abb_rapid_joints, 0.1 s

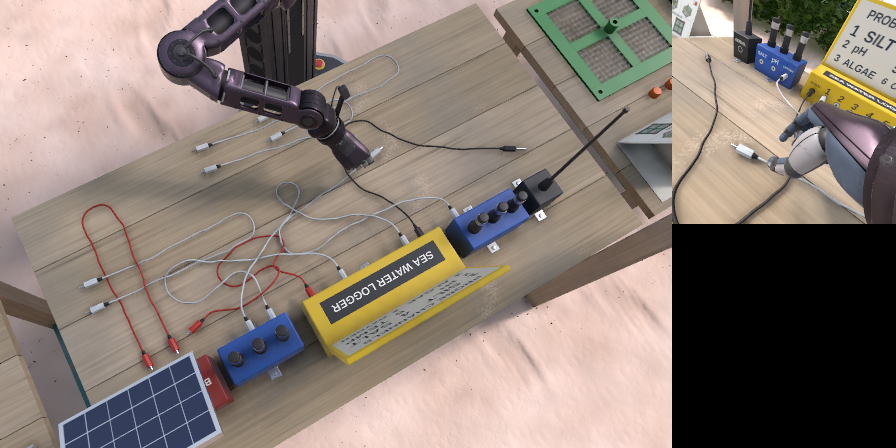R joints 99 112 -121 132 -124 36 -122, 338 -346 67, 12 35 -93, 95 -31 1, 15, tips 13 20 104, 13 59 106, 5 36 62, -8 34 55, -18 33 50. Torso joints 637. Base. Camera 509 -885 1231, -11 30 -95, 86 51 6
MoveAbsJ [99.2,112.3,-120.5,131.5,-124.4,35.8,-122.1], vmax, fine, tool0;
g_MoveTo 14.6;
Set_thumb [12.6,20.3,104.1];
Set_index [12.7,58.8,105.6];
Set_middle [5.4,36.2,61.7];
Set_ring [-8.0,33.7,55.4];
Set_little [-17.6,32.5,50.2];
Set_torso [636.9];
Set_base [0.0,0.0,0.0];

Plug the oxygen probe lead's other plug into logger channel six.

MoveAbsJ [99.5,111.7,-122.1,131.5,-126.2,35.2,-120.6], vmax, fine, tool0;
g_MoveTo 14.9;
Set_thumb [11.9,20.2,104.5];
Set_index [12.7,59.4,105.8];
Set_middle [5.3,36.4,61.9];
Set_ring [-8.0,33.9,54.8];
Set_little [-17.5,32.5,50.3];
